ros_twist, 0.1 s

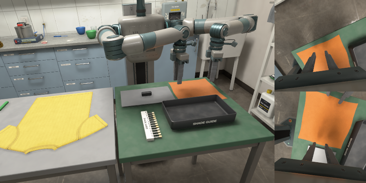R 444 122 77, 0 -1 -100, 100 7 0, 40. L 458 319 73, 0 -1 -100, 95 -31 0, 40. Base. Camera 1315 -240 524, -87 13 -48, 17 98 -5

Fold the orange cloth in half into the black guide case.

right_twist: {linear: {x: -0.003, y: 0.036, z: -0.077}, angular: {x: 0.01, y: -0.01, z: -0.28}}
right_gripper: {position: 0.040}
left_twist: {linear: {x: -0.005, y: 0.021, z: -0.051}, angular: {x: -0.01, y: 0.00, z: 0.51}}
left_gripper: {position: 0.040}
cmd_vel: {linear: {x: 0.000, y: 0.000}, angular: {z: 0.00}}
